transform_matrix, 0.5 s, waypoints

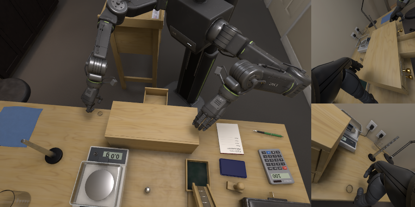R 686 18 952, -1 0 -100, 95 32 -1, 17, tips 13 18 90, 14 60 90, 5 36 62, -9 34 55, -18 33 50. L 411 394 1086, 0 0 -100, -100 0 0, 81, tips 13 10 103, 18 -89 104, 3 -90 105, -11 -90 102, -24 -88 86. Camera 737 478 1646, -34 -37 -86, -76 65 2
right matrix: -0.324 0.946 -0.006 0.686 0.946 0.324 -0.004 0.018 -0.002 -0.007 -1.000 0.952; gripper: 0.017; thumb: 0.013 0.018 0.090; index: 0.014 0.060 0.090; middle: 0.005 0.036 0.062; ring: -0.009 0.034 0.055; little: -0.018 0.033 0.050
left matrix: 0.000 -1.000 -0.002 0.411 -1.000 0.000 0.000 0.394 0.000 0.002 -1.000 1.086; gripper: 0.081; thumb: 0.013 0.010 0.103; index: 0.018 -0.089 0.104; middle: 0.003 -0.090 0.105; ring: -0.011 -0.090 0.102; little: -0.024 -0.088 0.086

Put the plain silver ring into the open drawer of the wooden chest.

right matrix: -0.338 0.941 0.004 0.690 0.941 0.338 -0.001 0.021 -0.002 0.004 -1.000 0.935; gripper: 0.020; thumb: 0.014 0.016 0.091; index: 0.013 0.062 0.092; middle: 0.005 0.036 0.063; little: -0.017 0.032 0.050
